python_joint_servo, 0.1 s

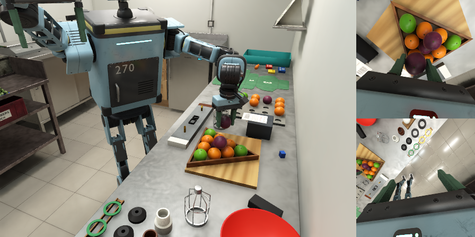R joints -39 147 74 47 109 -113 14, 530 -373 516, 9 0 -100, 0 -100 0, 110. L joints 87 28 -76 78 77 -96 31, 545 179 137, 0 1 -100, -29 -96 -1, 50. Torso joints 505. Base. Camera 1134 -448 608, -73 49 -47, 56 83 0
right.servo_j([-0.680, 2.561, 1.292, 0.822, 1.903, -1.968, 0.236])
right.gripper.move(0.110)
left.servo_j([1.524, 0.492, -1.318, 1.357, 1.335, -1.672, 0.535])
left.gripper.move(0.050)
torso.move(0.505)
base.move(0.000, 0.000, 0.000)

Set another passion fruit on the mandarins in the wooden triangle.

right.servo_j([-0.680, 2.560, 1.292, 0.824, 1.904, -1.968, 0.237])
left.servo_j([1.520, 0.475, -1.319, 1.341, 1.330, -1.664, 0.535])
left.gripper.move(0.045)
